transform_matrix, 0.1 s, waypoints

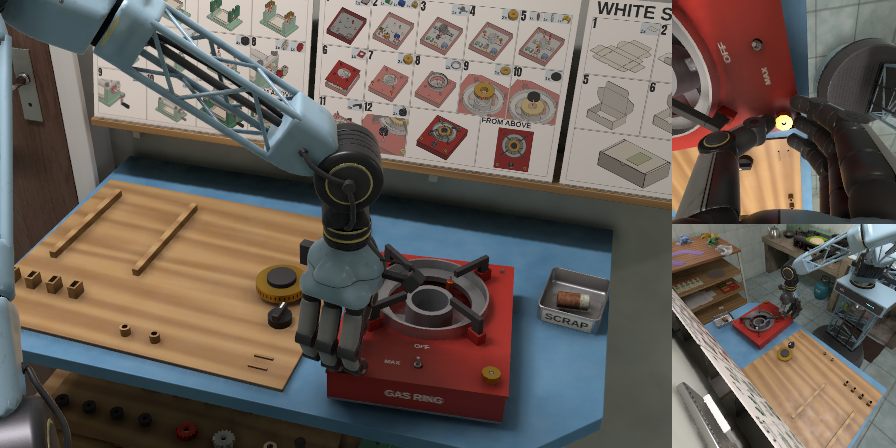R 560 -133 88, -1 0 -100, -100 9 1, 23, tips 0 -24 176, 30 16 177, 0 23 179, -30 16 177. Camera -261 -446 857, 78 31 -55, 37 -93 0
matrix: -0.089 -0.996 -0.008 0.560 -0.996 0.089 0.000 -0.133 0.001 0.008 -1.000 0.088; gripper: 0.023; thumb: 0.000 -0.024 0.176; index: 0.030 0.016 0.177; middle: 0.000 0.023 0.179; ring: -0.030 0.016 0.177

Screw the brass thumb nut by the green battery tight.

matrix: 0.181 -0.983 -0.008 0.560 -0.984 -0.181 -0.003 -0.132 0.001 0.008 -1.000 0.087; gripper: 0.034; thumb: 0.000 -0.030 0.176; index: 0.030 0.026 0.178; middle: 0.000 0.028 0.179; ring: -0.030 0.027 0.178
